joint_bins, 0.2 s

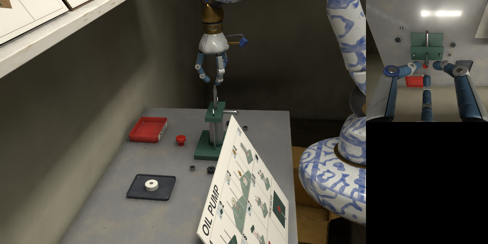R joints 0 17 -5 88 2 75 -77, 514 -28 258, 0 0 -100, 32 95 0, 30, tips 0 -23 147, 20 11 147, -20 12 147. Torso joints 506. Base. Camera 116 1060 721, 38 -80 -47, -92 -40 -8

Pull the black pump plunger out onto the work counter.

128 132 129 140 128 112 128 55 128 128 128 128 128 128 128 128 128 128 128 128 128
